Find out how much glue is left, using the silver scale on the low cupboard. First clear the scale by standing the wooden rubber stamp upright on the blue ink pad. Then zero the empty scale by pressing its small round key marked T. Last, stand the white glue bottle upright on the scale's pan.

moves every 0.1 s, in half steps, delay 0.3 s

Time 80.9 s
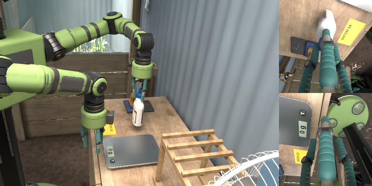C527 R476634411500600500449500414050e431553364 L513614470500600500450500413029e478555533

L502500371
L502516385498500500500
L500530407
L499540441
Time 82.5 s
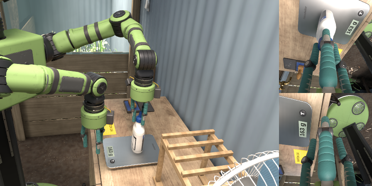C527 R477634411500600500449500414050e431553364 L514619435500600500450500413029e490548499

L500488500
L500464500
L498430500
L496400501
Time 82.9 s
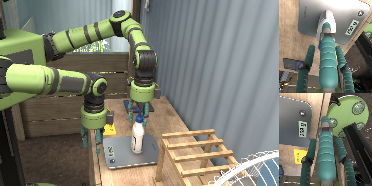C527 R477634411500600500449500414050e431553364 L514620435500600500450500413052e490548499

L482388511
L461390528
L443406542
L433422550
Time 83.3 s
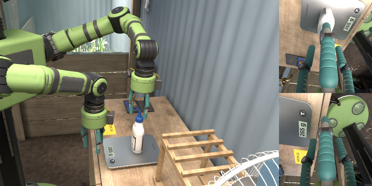C527 R477634411500600500449500414050e431553364 L514609435500600500450500413052e489544499

L443446544
L463470529
hold
L495498503
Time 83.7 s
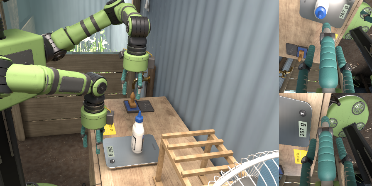C527 R477634411500600500449500414050e431553364 L505594441500600499450500413052e484537506

hold
hold
hold
hold
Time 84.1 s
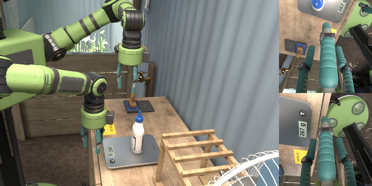C527 R477634411500600500449500414050e431553364 L502591443500600500450500413052e481536510

L498500500
hold
L498498500
L498498500
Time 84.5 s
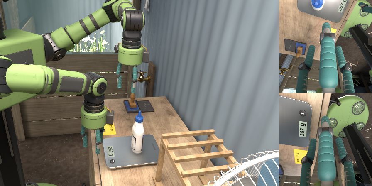C527 R477634411500600500449500414050e431553364 L502591443500600500450500413052e481536510

Le504506501
hold
hold
hold
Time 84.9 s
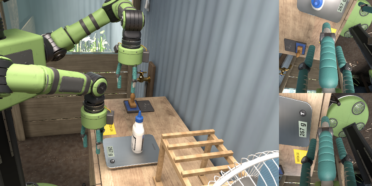C527 R477634411500600500449500414050e431553364 L502591443500600500450500413052e481536510

hold
hold
hold
hold
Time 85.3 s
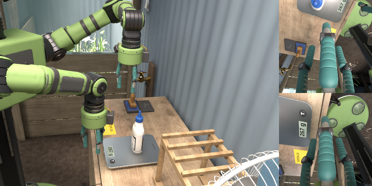C527 R477634411500600500449500414050e431553364 L502591443500600500450500413052e482537510

hold
hold
hold
hold
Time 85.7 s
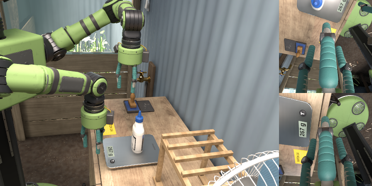C527 R477634411500600500449500414050e431553364 L502591443500600500450500413052e482537510

hold
hold
hold
hold
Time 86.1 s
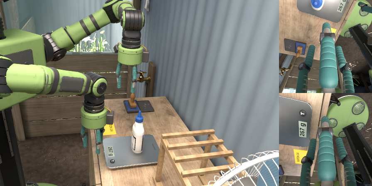C527 R477634411500600500449500414050e431553364 L502591443500600500450500413052e482537510

hold
hold
hold
hold
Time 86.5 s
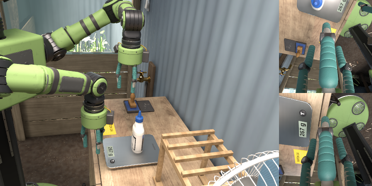C527 R477634411500600500449500414050e431553364 L502591443500600500450500413052e482537510

done
